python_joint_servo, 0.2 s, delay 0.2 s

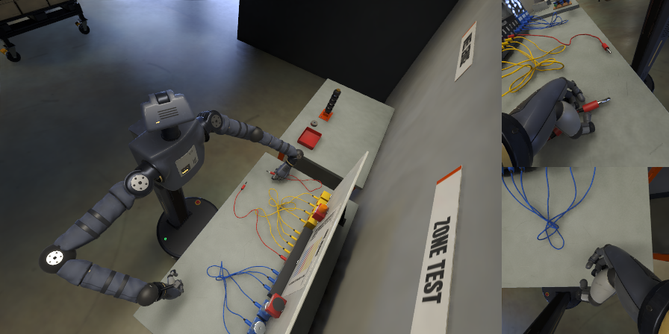R joints 58 93 -83 109 106 -55 47, 356 -373 141, -38 67 -64, 68 -27 -68, 13, tips 17 27 106, 17 67 108, 6 43 74, -10 40 66, -21 39 60. L joints 36 45 -32 38 89 -101 -98, 412 456 -1, -40 -5 -91, -13 99 0, 14, tips 17 -27 107, 17 -67 108, 6 -44 74, -10 -40 66, -21 -39 59. Torso joints 813. Base. Camera 623 -424 1311, -23 53 -82, 84 54 11
right.servo_j([1.006, 1.615, -1.450, 1.908, 1.842, -0.951, 0.817])
right.gripper.move(0.013)
right.move_thumb(0.017, 0.027, 0.106)
right.move_index(0.017, 0.067, 0.108)
right.move_middle(0.006, 0.043, 0.074)
right.move_ring(-0.010, 0.040, 0.066)
right.move_little(-0.021, 0.039, 0.060)
left.servo_j([0.637, 0.792, -0.558, 0.656, 1.555, -1.766, -1.703])
left.gripper.move(0.014)
left.move_thumb(0.017, -0.027, 0.107)
left.move_index(0.017, -0.067, 0.108)
left.move_middle(0.006, -0.044, 0.074)
left.move_ring(-0.010, -0.040, 0.066)
left.move_little(-0.021, -0.039, 0.059)
torso.move(0.813)
base.move(0.000, 0.000, 0.000)

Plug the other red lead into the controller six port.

right.gripper.move(0.014)
left.servo_j([0.642, 0.786, -0.561, 0.643, 1.550, -1.765, -1.709])
left.move_thumb(0.017, -0.026, 0.106)
